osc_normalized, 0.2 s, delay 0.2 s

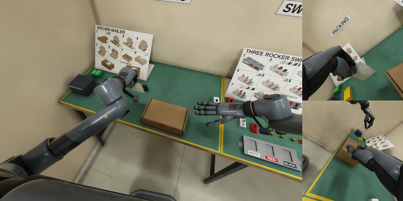R 485 -222 954, 2 14 -99, 26 96 14, 45, tips 71 87 86, 33 143 96, 6 154 101, -22 147 93. L 579 180 1043, 44 1 -90, -89 11 -43, 0, tips 17 -41 123, 24 -53 125, 6 -53 124, -13 -42 57. Base. Head 10 52. Camera 124 13 1514, 61 11 -79, 17 -98 0

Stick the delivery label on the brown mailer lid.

[0.000, 0.000, 0.000, 0.000, 0.000, 0.000, 0.05, 0.000, 0.000, 0.000, 0.000, 0.000, 0.000, 0.000, 0.000, 0.000, 0.000, 0.000, 0.000, -0.054, -0.288, -0.042, 0.003, -0.150, -0.006, 1.00, 0.000, 0.000, 0.000, 0.000, 0.000, 0.000, 0.000, 0.000, 0.000, 0.000, 0.000, 0.000, 0.000, 0.000, 0.000, 0.000, 0.000]
